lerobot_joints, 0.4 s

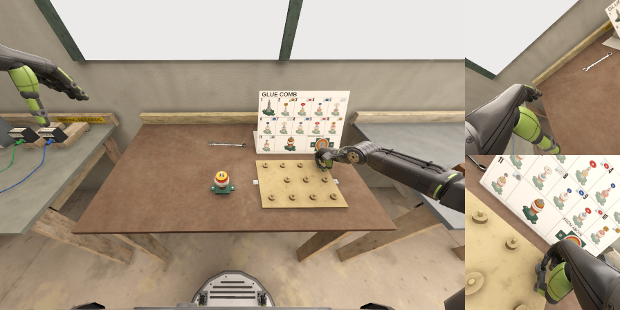R joints 72 63 -93 79 73 -33 20, 572 -404 4, 2 0 -100, 99 10 2, 5, tips 18 32 106, 18 60 108, 6 44 72, -10 40 64, -21 39 57. L joints 106 75 -63 103 86 -97 27, 434 391 381, 0 0 -100, -100 0 0, 96, tips 15 12 123, 21 -106 124, 4 -106 125, -13 -107 122, -28 -104 102. Torso joints 455. Base. Head 0 46. Camera 104 0 563, 69 0 -72, 0 -100 0
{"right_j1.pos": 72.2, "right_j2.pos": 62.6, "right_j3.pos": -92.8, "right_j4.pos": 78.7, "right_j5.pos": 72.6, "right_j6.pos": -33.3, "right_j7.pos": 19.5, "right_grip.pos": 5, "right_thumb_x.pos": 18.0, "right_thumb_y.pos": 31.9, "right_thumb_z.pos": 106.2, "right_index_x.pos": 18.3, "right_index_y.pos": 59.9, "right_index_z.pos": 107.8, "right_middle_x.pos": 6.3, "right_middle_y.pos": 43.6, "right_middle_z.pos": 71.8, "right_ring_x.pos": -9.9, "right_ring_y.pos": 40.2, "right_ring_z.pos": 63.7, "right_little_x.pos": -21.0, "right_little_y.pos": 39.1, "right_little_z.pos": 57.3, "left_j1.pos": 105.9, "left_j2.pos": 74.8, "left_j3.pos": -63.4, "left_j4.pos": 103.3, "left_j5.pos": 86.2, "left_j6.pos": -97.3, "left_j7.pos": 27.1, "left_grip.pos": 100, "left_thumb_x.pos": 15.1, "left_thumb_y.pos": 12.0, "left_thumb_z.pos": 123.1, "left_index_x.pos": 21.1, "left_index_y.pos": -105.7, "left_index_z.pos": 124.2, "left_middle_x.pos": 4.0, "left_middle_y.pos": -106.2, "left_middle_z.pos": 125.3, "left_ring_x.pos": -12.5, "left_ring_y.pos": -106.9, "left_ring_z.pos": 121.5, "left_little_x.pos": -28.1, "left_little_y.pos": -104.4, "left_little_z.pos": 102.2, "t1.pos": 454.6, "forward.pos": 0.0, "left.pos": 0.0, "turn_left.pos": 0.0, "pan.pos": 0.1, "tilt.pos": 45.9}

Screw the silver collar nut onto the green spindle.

{"right_j1.pos": 77.1, "right_j2.pos": 64.3, "right_j3.pos": -94.0, "right_j4.pos": 85.3, "right_j5.pos": 74.5, "right_j6.pos": -36.7, "right_j7.pos": 17.1, "right_grip.pos": 0, "right_thumb_x.pos": 18.1, "right_thumb_y.pos": 34.8, "right_thumb_z.pos": 104.2, "right_index_x.pos": 18.9, "right_index_y.pos": 54.2, "right_index_z.pos": 105.7, "right_middle_x.pos": 6.3, "right_middle_y.pos": 43.7, "right_middle_z.pos": 67.8, "right_ring_x.pos": -9.8, "right_ring_y.pos": 40.3, "right_ring_z.pos": 59.3, "right_little_x.pos": -20.4, "right_little_y.pos": 39.6, "right_little_z.pos": 54.4, "left_j1.pos": 105.9, "left_j2.pos": 74.8, "left_j3.pos": -63.4, "left_j4.pos": 103.3, "left_j5.pos": 86.2, "left_j6.pos": -97.3, "left_j7.pos": 27.1, "left_grip.pos": 100, "left_thumb_x.pos": 15.1, "left_thumb_y.pos": 12.0, "left_thumb_z.pos": 123.1, "left_index_x.pos": 21.1, "left_index_y.pos": -105.7, "left_index_z.pos": 124.2, "left_middle_x.pos": 4.0, "left_middle_y.pos": -106.2, "left_middle_z.pos": 125.3, "left_ring_x.pos": -12.5, "left_ring_y.pos": -106.9, "left_ring_z.pos": 121.5, "left_little_x.pos": -28.1, "left_little_y.pos": -104.4, "left_little_z.pos": 102.2, "t1.pos": 454.7, "forward.pos": 0.0, "left.pos": -0.2, "turn_left.pos": 0.0, "pan.pos": 0.1, "tilt.pos": 45.9}
